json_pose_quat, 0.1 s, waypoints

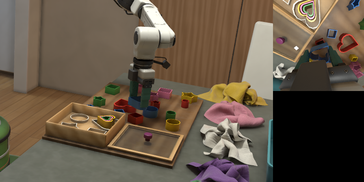R 805 -69 102, 0 0 -100, -83 56 0, 66. Base. Camera 1384 -1466 643, -37 87 -32, 90 42 11
{"arm": {"position": [0.805, -0.069, 0.102], "rotation": [0.001, -0.468, 0.884, 0.000], "gripper": 0.066}, "base": [0.000, 0.000, 0.000]}

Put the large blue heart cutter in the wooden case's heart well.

{"arm": {"position": [0.742, -0.183, 0.101], "rotation": [-0.001, -0.423, 0.906, 0.001], "gripper": 0.063}}
